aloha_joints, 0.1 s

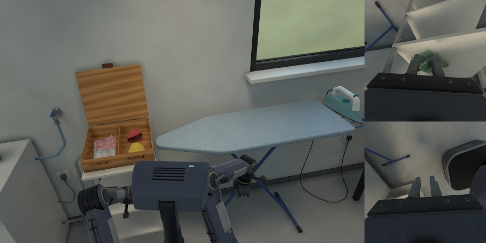R joints -43 41 -95 101 -147 -72 47, 389 -368 732, 0 9 -100, -97 25 2, 22. L joints -10 42 -10 96 -8 15 -15, 604 145 620, 48 -19 -86, 36 93 -1, 29. Torso joints 229. Base. Camera -424 17 1745, 84 -13 -53, -20 -98 -7
[-0.172, 0.728, -0.168, 1.668, -0.137, 0.261, -0.263, 0.26, -0.743, 0.718, -1.663, 1.761, -2.561, -1.265, 0.828, 0.20, 0.229, 0.000, 0.000, 0.000]

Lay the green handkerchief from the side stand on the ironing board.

[-0.005, 0.766, 0.006, 1.609, -0.161, 0.272, -0.431, 0.26, -0.743, 0.718, -1.663, 1.761, -2.562, -1.265, 0.829, 0.20, 0.229, 0.000, 0.000, 0.000]
